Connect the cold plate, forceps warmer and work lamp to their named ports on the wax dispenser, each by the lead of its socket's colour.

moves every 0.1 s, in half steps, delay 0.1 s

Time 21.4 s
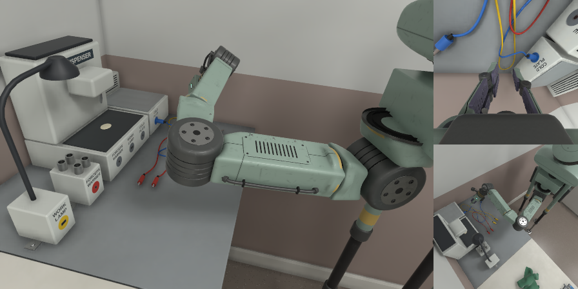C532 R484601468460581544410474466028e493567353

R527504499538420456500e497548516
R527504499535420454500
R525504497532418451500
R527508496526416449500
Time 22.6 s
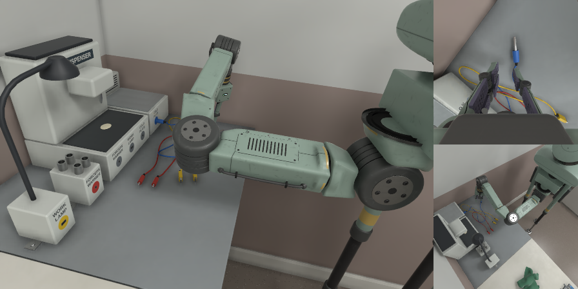C532 R502607466489599512563517424028e494575372

R524522496481488482500e508402506
R512512494488494490500e506450508
R508510499e501504508
hold
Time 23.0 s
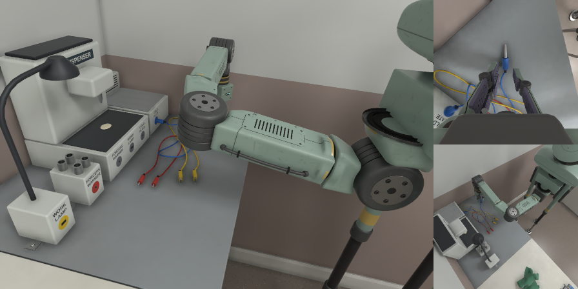C532 R506611465500600500571500429028e495563376

hold
hold
R496518499500500500496
R494534498
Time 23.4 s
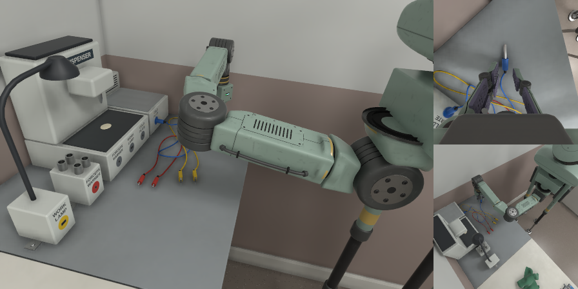C532 R506611465500600500570500429028e495564376

R496540499
R500532500
R500520500
R500512500
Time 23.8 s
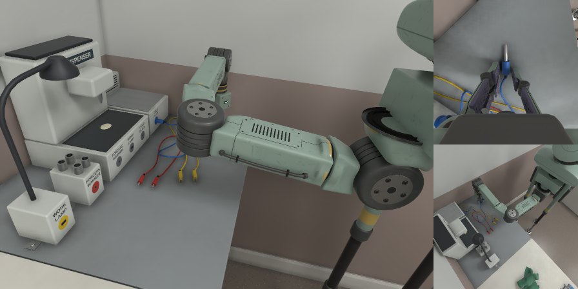C532 R505618465500600500570500429024e495567376

R500508500
R500504500500502500476
hold
R500500500500500500500
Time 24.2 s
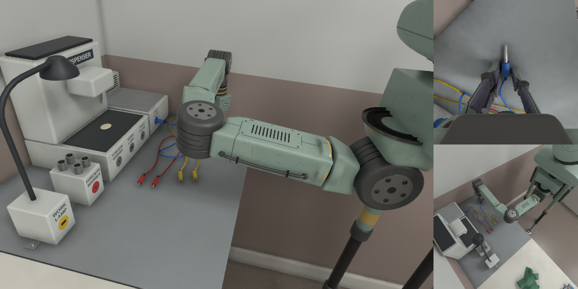C532 R505619465500600500570500429021e495568375

hold
hold
hold
hold
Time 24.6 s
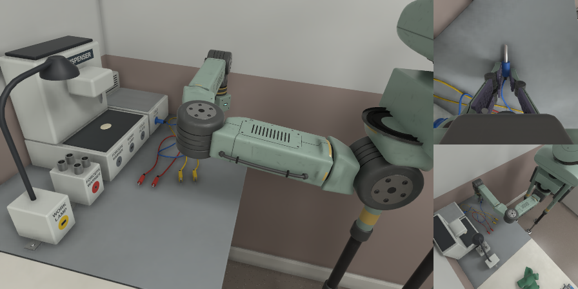C532 R505619465500600500570500429013e495568375

hold
R497470497505500504500
R494438495511504512500
R485424490519524524500
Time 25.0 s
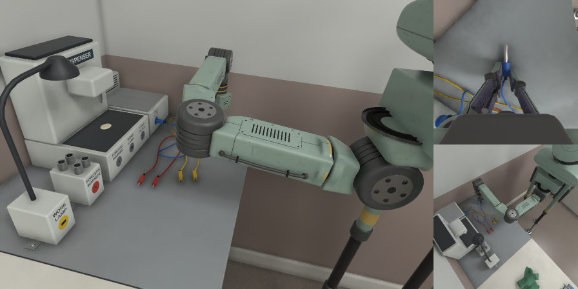C532 R505616465498600502570503429013e495567375

R479430485523550535500
R472446480520572542500
R472456480510586547500
R474470481501590547500
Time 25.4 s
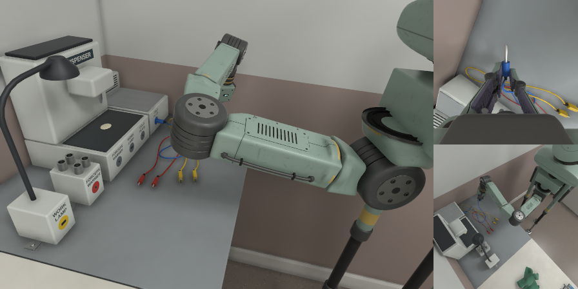C532 R500603461478595522534528410013e494560363

R475478483492590545500
R474484481483590543500e504494451
R475486480477590544500
R477490481473586540500
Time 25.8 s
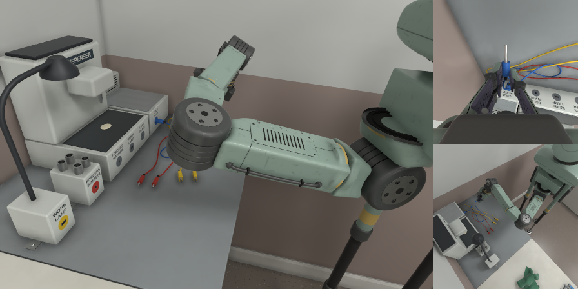C532 R495598457466588533464521409013e495557351

R478492482470584537500
R475494483465586536500
R475496483464586535500
R475500483464586535500
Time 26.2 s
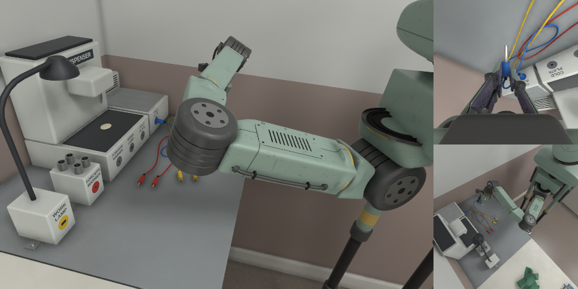C532 R490596454464587535417488446013e496554344

R475502483467584535500
R475502483467586535500
R474504481464588535500
R475506483461588532500
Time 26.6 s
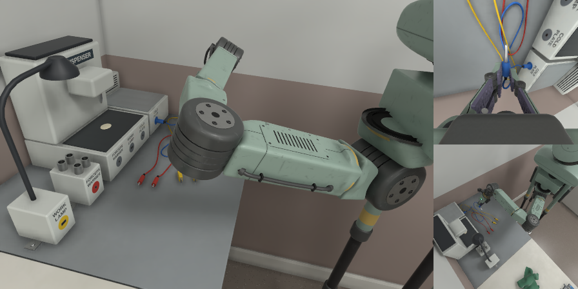C532 R485597450465586536409460507013e498552339

R473508483459588528500
R473510483458588523500e500500500
R470512480456590519500e496506507
R470516480456590510500
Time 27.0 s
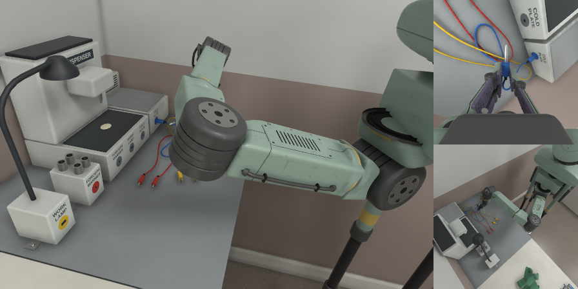C532 R480599446469590531442457569013e499550337

R467520481455592505500
R465526482456590497500
R464530484459580490500
R463532485467560483500
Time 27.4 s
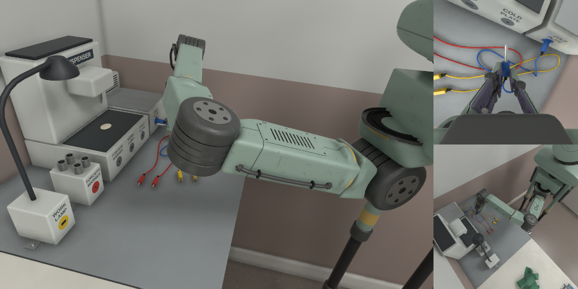C532 R473603442484597517497483598013e497552342

R462536490474542481500
R464540494481522485500
R470538499486508491500
R482522500
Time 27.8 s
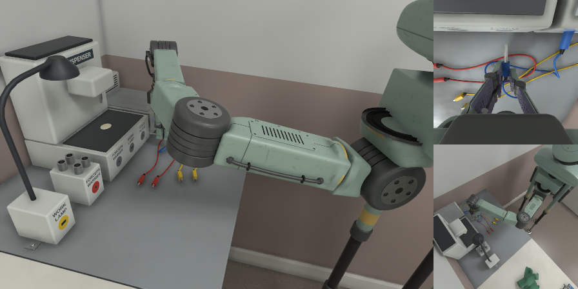C532 R466611441500600502521498598013e495557353

hold
R498500499
hold
hold
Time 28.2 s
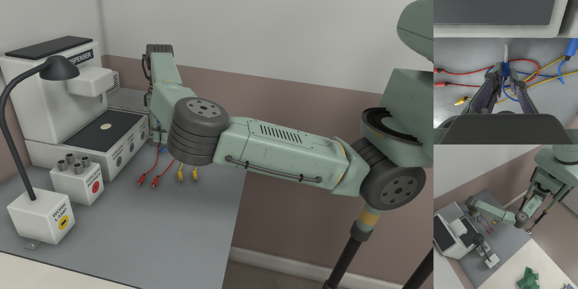C532 R464613440500600500522500598013e494558356

R496500502501498498500
R493500502501496498500
R490502502
R490502502
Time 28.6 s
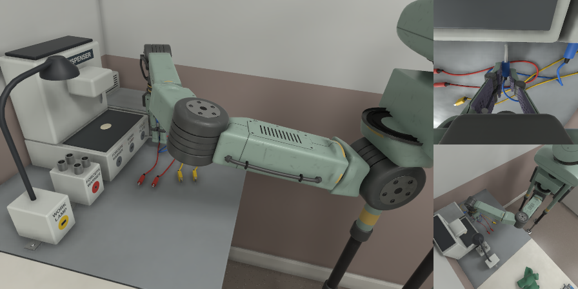C532 R463613441500600501520499598013e494558356

R489500504
R490498502
R490500502
R492500501
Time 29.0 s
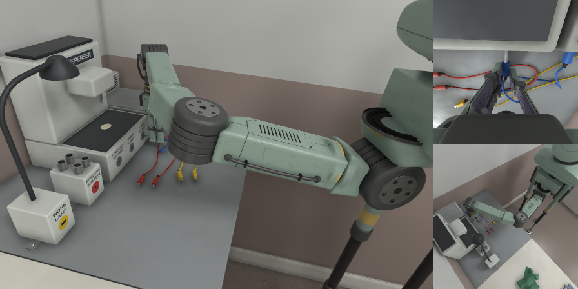C532 R461613441500600501520499598013e494558357

R493500502
R494500501
hold
hold
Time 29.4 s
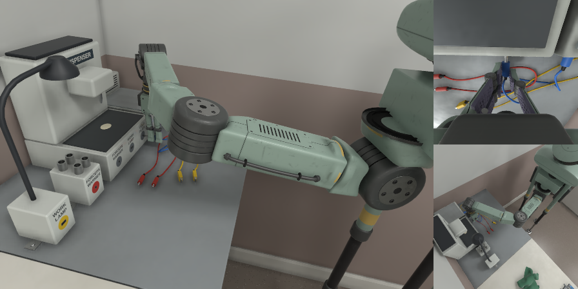C532 R459613442500600501520499598013e494558358

hold
R492500501
R483500505
R481500505
R478502505
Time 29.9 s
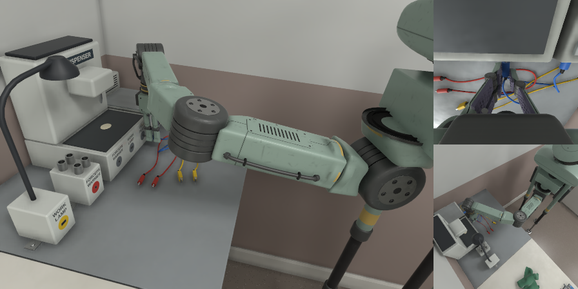C532 R458613442501600501520499598013e494559359

R478502505
R475502505
R475502505
R477502507
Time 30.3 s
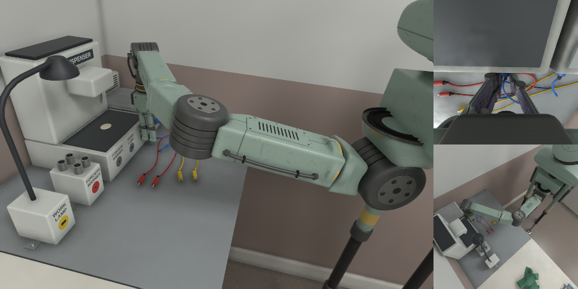C532 R454613443501600500520499598013e494559362

R481502505500500503500
hold
R489502501
R496502502
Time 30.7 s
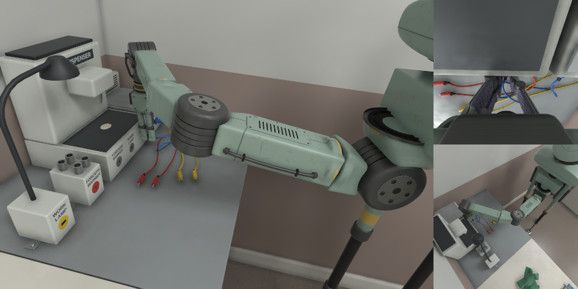C532 R454613443503600499520500598013e494559364

R500502500
R500502500
hold
R500500500
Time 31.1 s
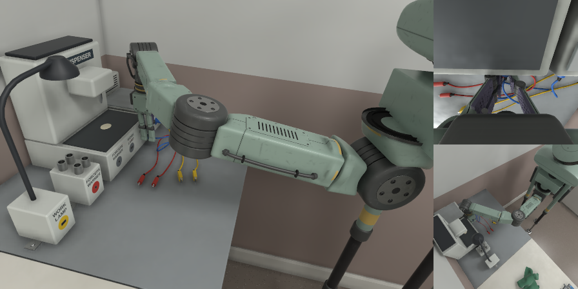C532 R454613443501600500520500598013e494559362

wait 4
R503500500
hold
hold
R503500500500500500515
hold
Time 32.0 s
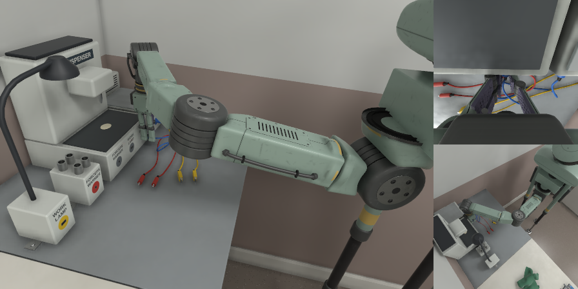C532 R454613443500600500520500598013e494559362

hold
hold
hold
hold
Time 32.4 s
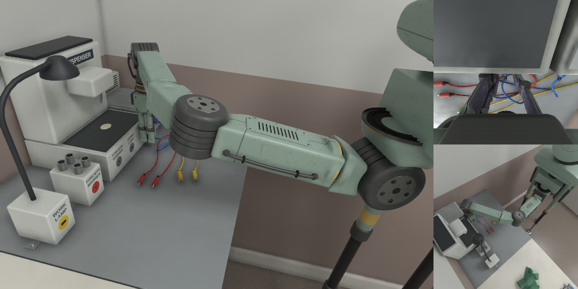C532 R454613443500600500520500598028e494559362

R501498498502500501500
R508484494505500509500
R513470484510498519500
R512468476516492531500
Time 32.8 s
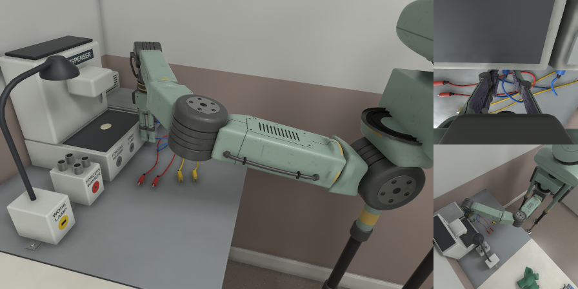C532 R455611442496600503520498598028e494558360

R508476471522486539500
R505482468528478541500
R504484467534470538500e521496401
R501484464542460534500e524508404
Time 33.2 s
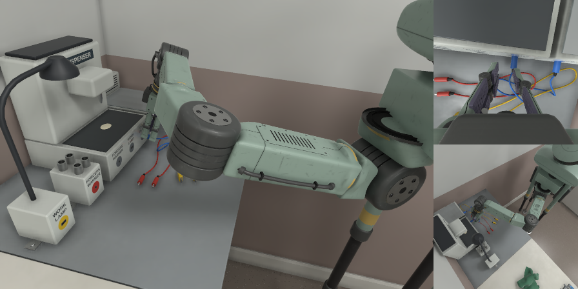C532 R457606436467593517510486599028e497553340

R500486459548450529500e526518408
R500488449552438512500e525530415
R501490444555432493500
R497494441555426480500
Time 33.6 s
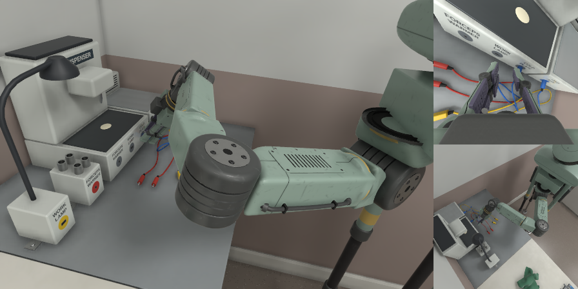C532 R457603427445578529478453586028e503556321

R497500441550426471500
R496506442538428459500
R497512446525434448500
R497514453510444444500
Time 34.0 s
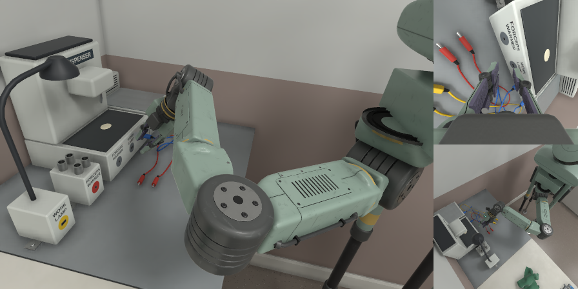C532 R457603414449582526431443544028e506565311

R499516460497454443500
R499516466489464450500
R501516470484474456500
R500516474483482463500e481500539
